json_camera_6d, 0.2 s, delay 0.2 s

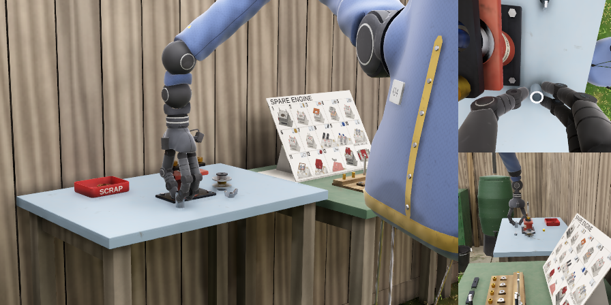R -132 107 1990, 2 99 17, 64 12 -76, 21, tips 0 -23 176, 15 22 177, -15 21 178. Base. Camera 1322, 1 -98 -19
{"arm": {"position": [-0.132, 0.107, 1.990], "rotation": [0.764, -0.119, 0.634, 0.645, 0.117, -0.755], "gripper": 0.021, "thumb": [0.000, -0.023, 0.176], "index": [0.015, 0.022, 0.177], "middle": [-0.015, 0.021, 0.178]}, "base": [0.000, 0.000, 0.000]}

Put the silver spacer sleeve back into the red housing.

{"arm": {"position": [-0.132, 0.107, 1.990], "rotation": [0.764, -0.119, 0.634, 0.645, 0.117, -0.755], "gripper": 0.014, "thumb": [0.000, -0.022, 0.176], "index": [0.015, 0.017, 0.177], "middle": [-0.015, 0.017, 0.178]}, "base": [0.000, 0.000, 0.000]}
